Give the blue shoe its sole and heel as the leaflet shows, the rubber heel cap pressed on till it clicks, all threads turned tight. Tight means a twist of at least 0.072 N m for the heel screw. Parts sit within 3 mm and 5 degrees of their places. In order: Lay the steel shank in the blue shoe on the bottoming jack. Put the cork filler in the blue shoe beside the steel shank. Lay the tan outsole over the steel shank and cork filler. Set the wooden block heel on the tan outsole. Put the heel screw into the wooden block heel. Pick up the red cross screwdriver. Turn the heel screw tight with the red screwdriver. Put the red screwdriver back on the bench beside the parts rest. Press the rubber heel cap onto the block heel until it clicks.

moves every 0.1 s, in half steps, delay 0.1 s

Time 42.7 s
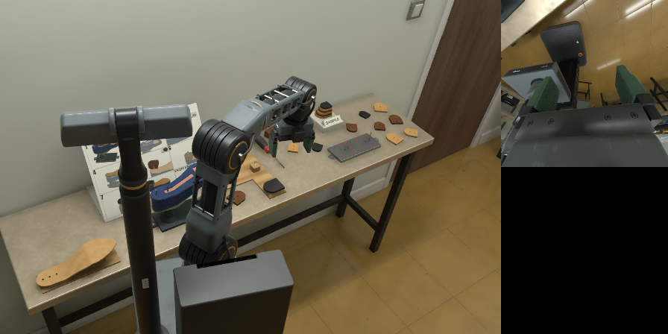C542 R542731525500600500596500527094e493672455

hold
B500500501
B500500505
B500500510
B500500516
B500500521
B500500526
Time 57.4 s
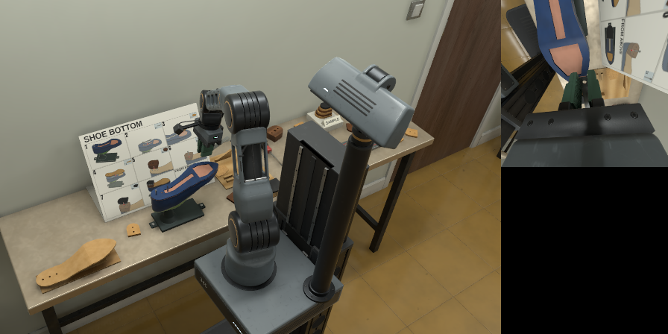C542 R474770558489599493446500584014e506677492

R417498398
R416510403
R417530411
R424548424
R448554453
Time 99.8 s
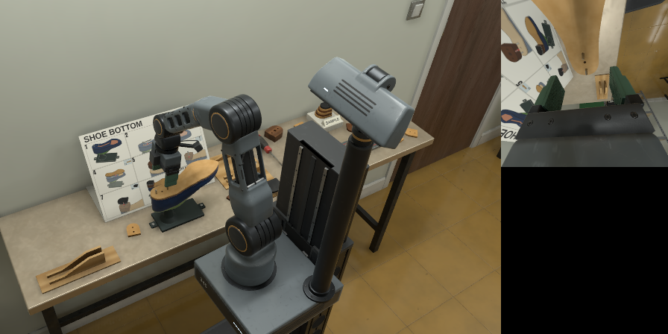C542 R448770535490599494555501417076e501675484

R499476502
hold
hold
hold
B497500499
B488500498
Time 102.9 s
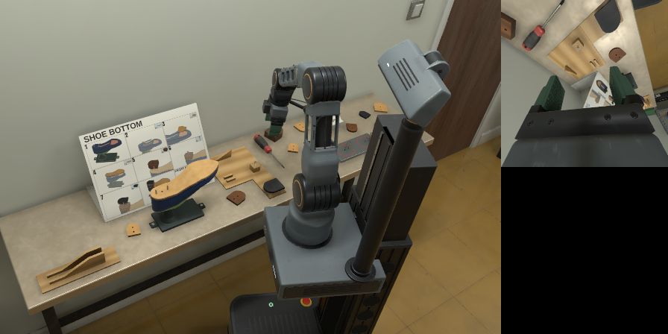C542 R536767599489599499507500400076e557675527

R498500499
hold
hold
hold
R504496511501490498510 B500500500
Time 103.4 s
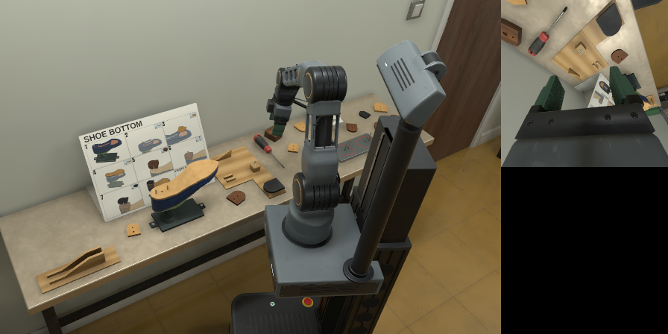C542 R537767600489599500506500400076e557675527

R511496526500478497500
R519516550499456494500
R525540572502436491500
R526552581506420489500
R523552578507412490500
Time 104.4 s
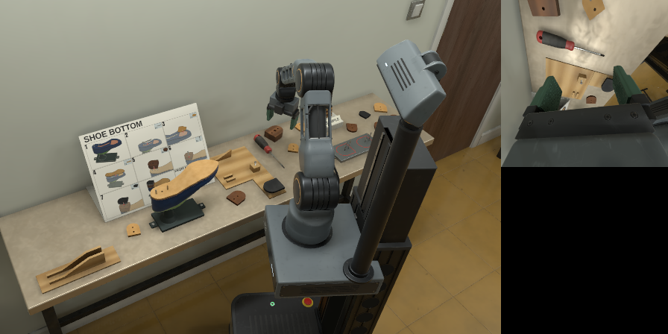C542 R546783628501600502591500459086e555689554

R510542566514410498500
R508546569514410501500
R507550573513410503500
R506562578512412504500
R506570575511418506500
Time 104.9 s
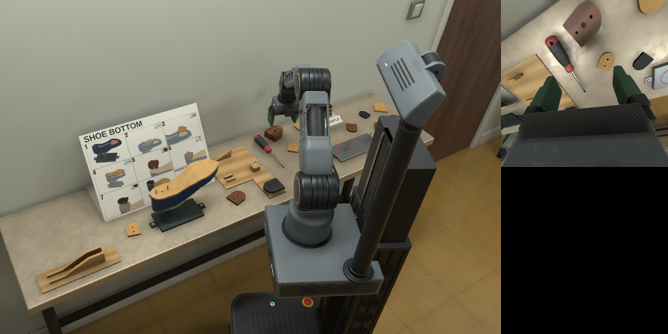C542 R548794645494599513592500539086e557700566

R504568554508440506500
R501554528505464504500
R498530509503484502500
hold
hold
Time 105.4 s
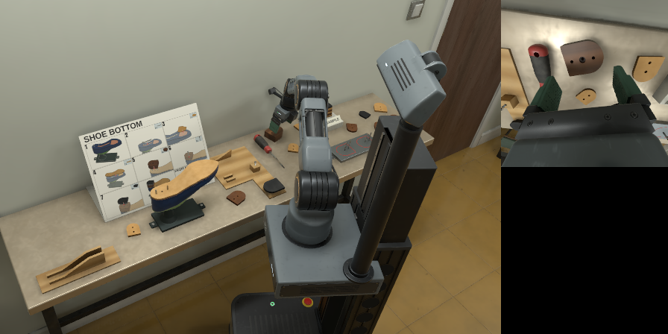C542 R549809657484598513564500577086e559716577

R500498500
hold
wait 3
R492514507
R487532513
R485550516
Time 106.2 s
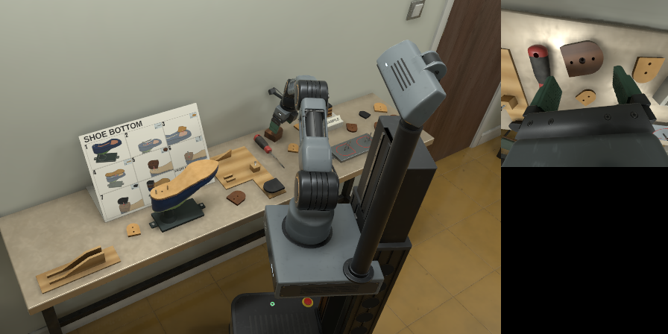C542 R548810657484598514565500576086e559717577

R486554515
R490546510
R492532507
hold
R499504502
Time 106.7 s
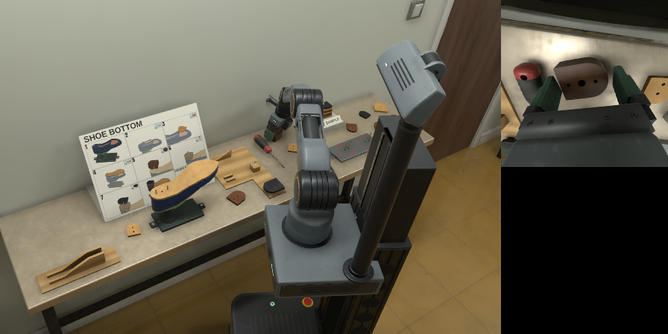C542 R545822660484598513565500576086e557728581

hold
hold
R501500498500498500460
R501500498500498500460
R500500500500500500460
hold
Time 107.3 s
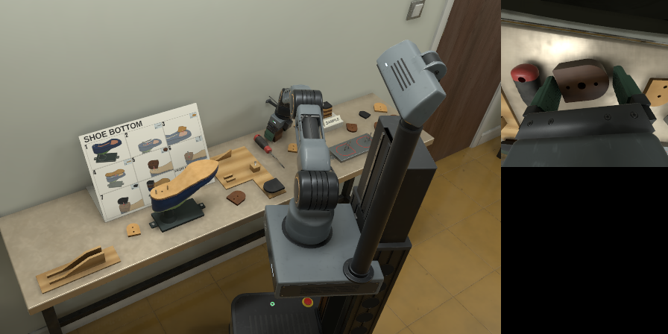C542 R545822660484598513564500577086e557728581

hold
R498498499500500500460
R500498500500500500460
R500500500500500500490
R500500500500500500490
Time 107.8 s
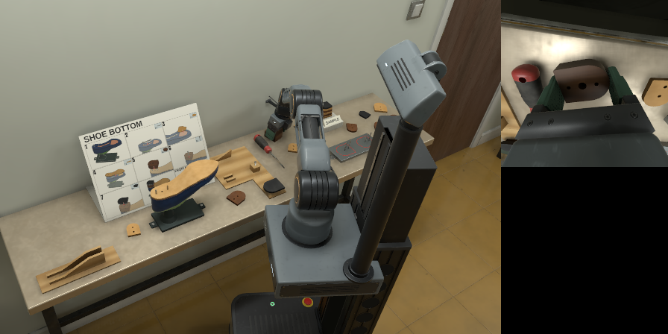C542 R545822660484598513564500577070e557728581

R500500500500500500490
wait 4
R500490500
R499478494500498500500
R489458474500490500500
R479442449500480500500
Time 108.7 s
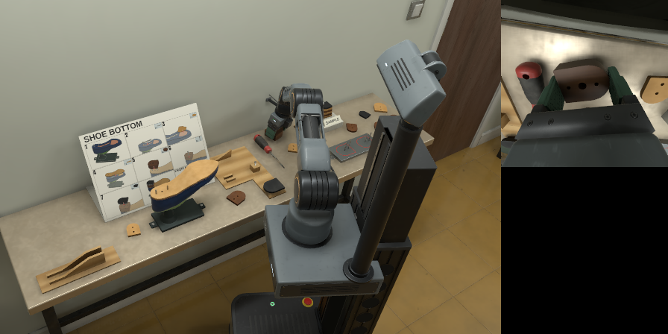C542 R545819659484598513563500577070e557727581

R467432424500470500500
R459430408500462500500
R456430400498458499500
R451432397497454500500
R448436397497450500500
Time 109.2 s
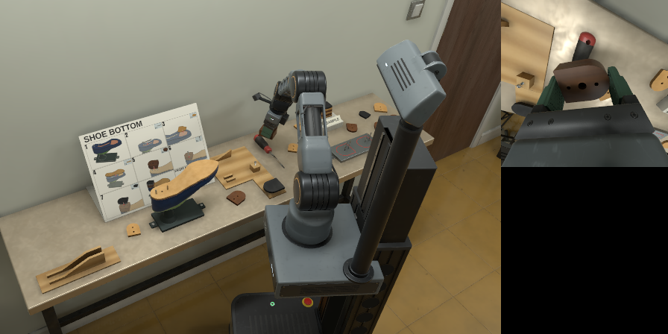C542 R536802639481598509538499593070e554703569

R445438397499446502500
R444440396500442500500
R444442396498438499500
R441444397498434499500
R438446397497430500500
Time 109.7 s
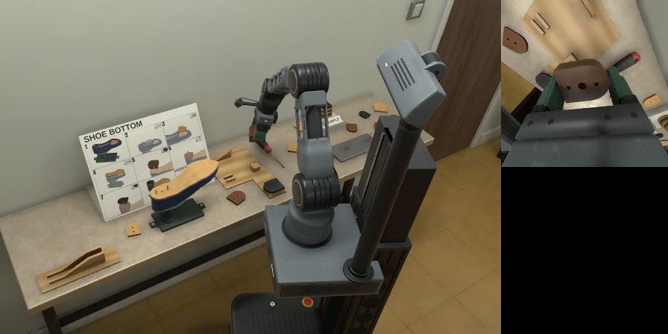C542 R521786612480598498488499599070e550686550

R435450397499428502500
R435452397499426502500
R432454398499424502500
R431456399498424499500
R428458400498424499500
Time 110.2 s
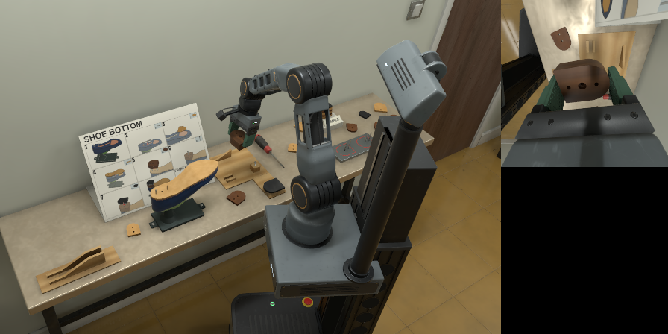C542 R505774586485598486430499572070e548678532

R426460400499426502500
R424466402499428502500
R422470405497432500500
R418474407497436500500
R415478407499440502500
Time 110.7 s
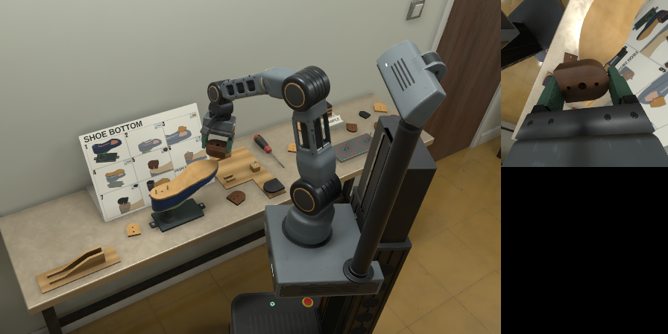C542 R485765561496598479401500517070e544675522

R412484407500444500500
R409492408500448500500
R406504413499452502500
R406518418499456502500
R412540427497460500500
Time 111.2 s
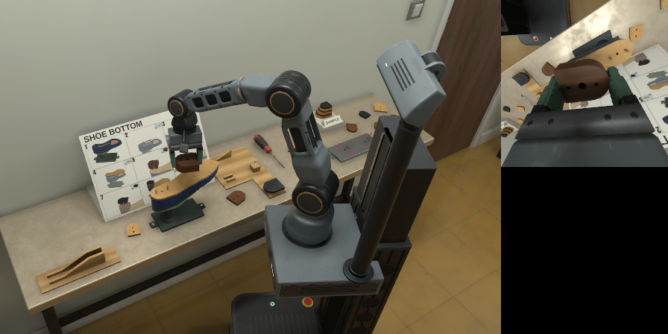C542 R460764536507598480406500466070e530679518

R422558440497464500500
R450562464499474502500
R477554485502484501500
R494532495502492501500
R498512499
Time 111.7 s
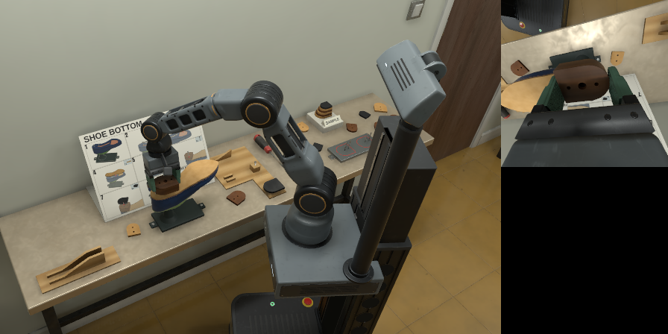C542 R449777527511598482415500448070e517687517

hold
hold
hold
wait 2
R491504515500498500500
R481510528
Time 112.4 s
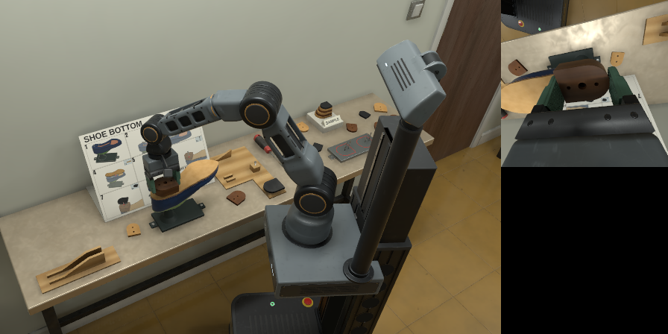C542 R449777527511598482415500447070e517687517

R479518534498498499500
R482520527500498500500
R491514515
hold
hold
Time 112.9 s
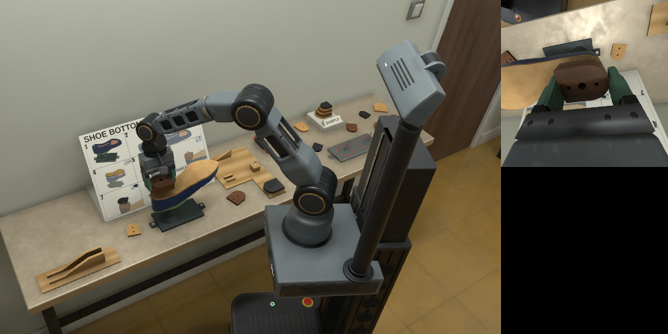C542 R445781534511598482416500446070e512691521

hold
hold
R500504500
R500508500
R500510500
R500510500
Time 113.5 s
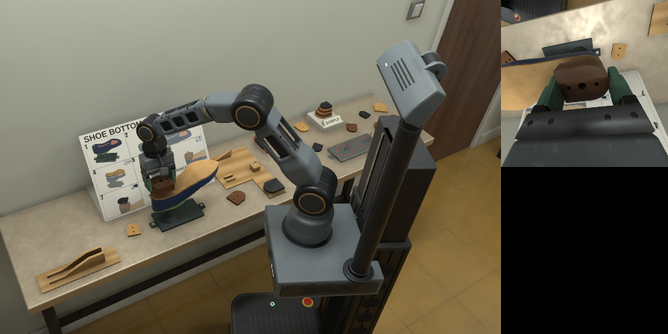C542 R445782534511598482416500446070e511692521

R500510500
R500510500
R500508500500498500500
R500508500
R498508499
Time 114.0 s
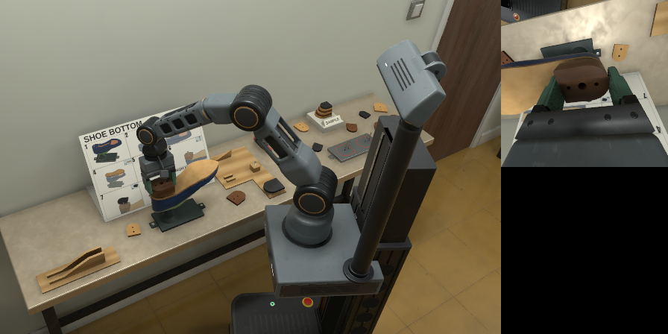C542 R445784534511598482416500445070e511693521

R500510500
R500510500
R500510500
hold
R500500500
hold
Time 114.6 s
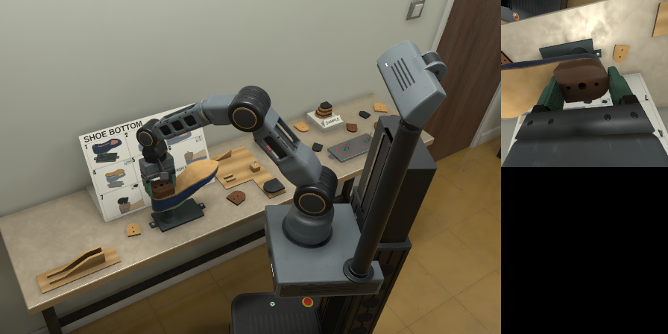C542 R445786534512598482416500445070e510693521

hold
hold
hold
hold
R500500500500500500513
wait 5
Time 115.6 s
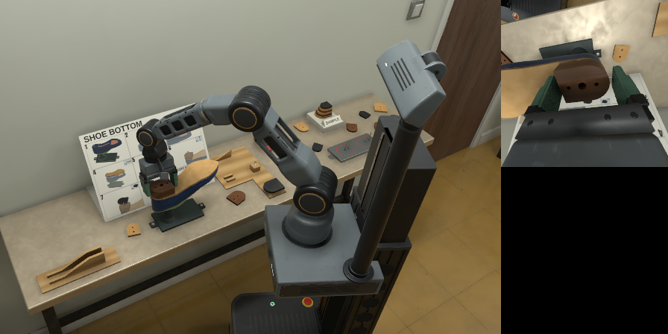C542 R445786534511598482416500445083e510693521

R496478505
R496452512500502500500
R503428532502508501500
R516422555503516502500
R538438582503522502500
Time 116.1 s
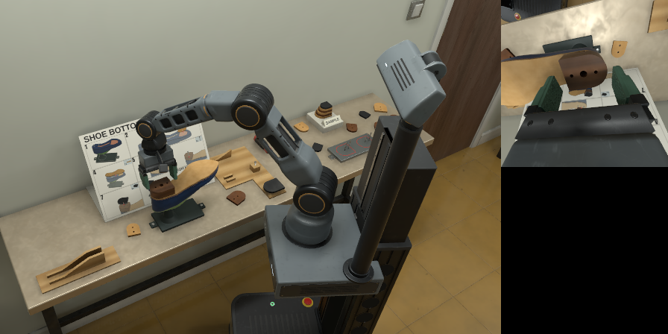C542 R445776538510598482414500449083e515689523

R559464598504526501500
R575490603504528501500
R581506598506532502500
R587516594507536500500
R589522591509538502500
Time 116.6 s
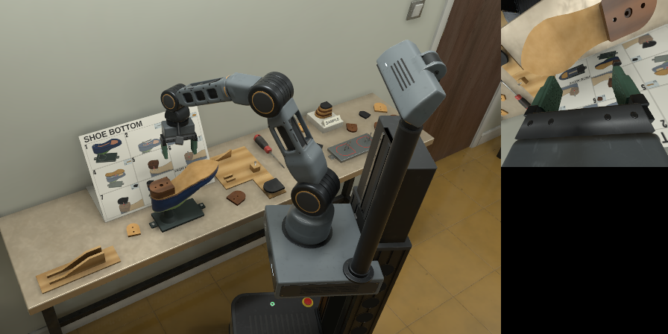C542 R462770563504599484404499472083e527684529

R593528586510542500500
R595532583510544500500
R598536580508542499500
R600538577508542499500
R602542571510540497500
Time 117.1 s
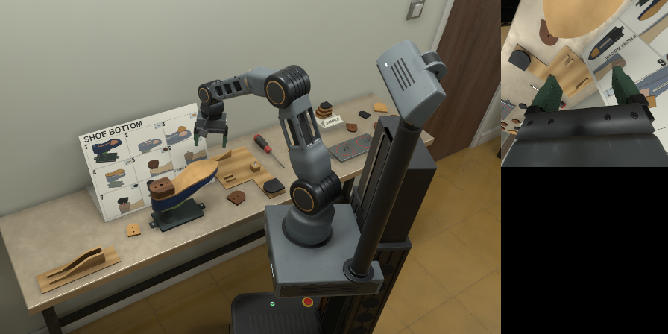C542 R487777585499600491400500509083e536682536

R603544566510536497500
R603548564507532498500
R603552559505530496500
R601560552505526496500
R590564544505522496500
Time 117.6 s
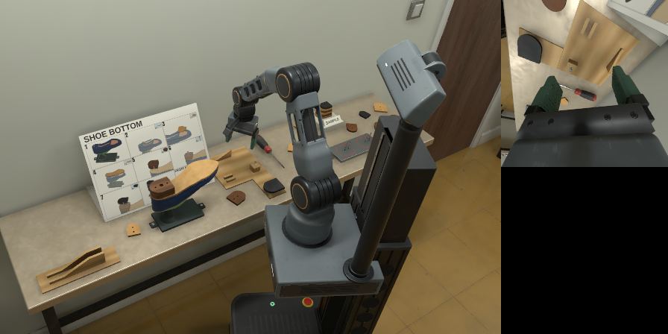C542 R513789601499600497408500539083e543685545

R564562529504516498500
R533552516504510498500
R511530506
R502510501
hold
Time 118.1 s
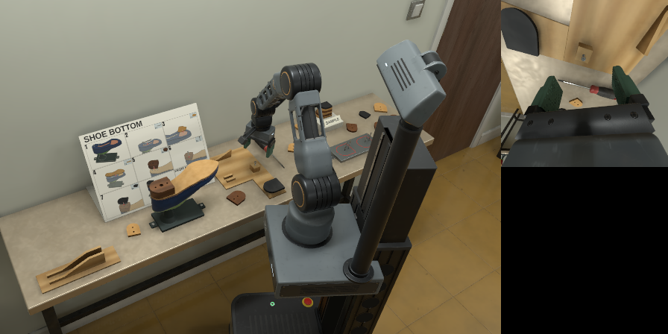C542 R525801606500600500412500548083e545689552

hold
hold
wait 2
R496518495500500500460
R493536490500502500460
R491552488500502500460
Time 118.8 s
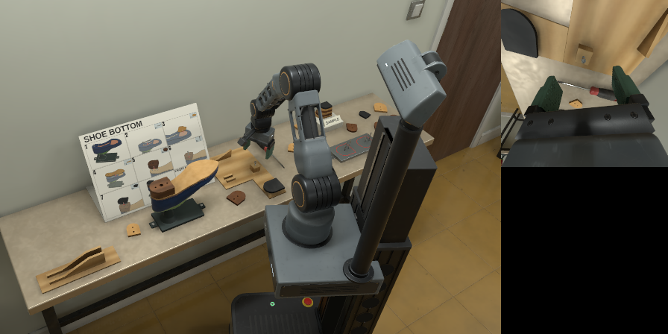C542 R524805605500600500412500548083e544690553

R493556490
R498548493500500500460
R500532497500500500460
R500516500500500500465
hold
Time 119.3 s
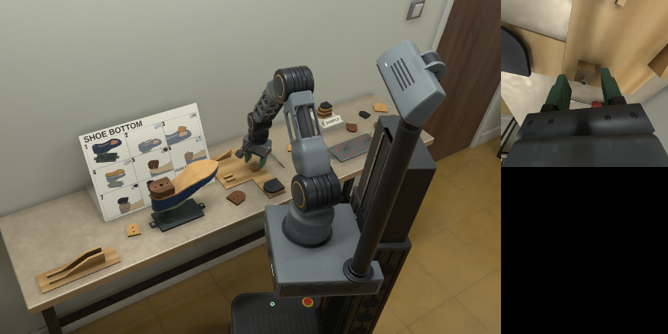C542 R523815604500600500413500549046e541695558

hold
hold
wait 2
R500500500500500500476
hold
hold
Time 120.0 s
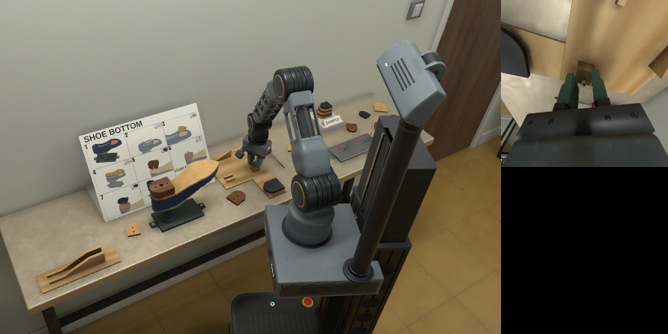C542 R523815604500600500413500549019e541695558

hold
hold
hold
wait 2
R500488500
R500476500
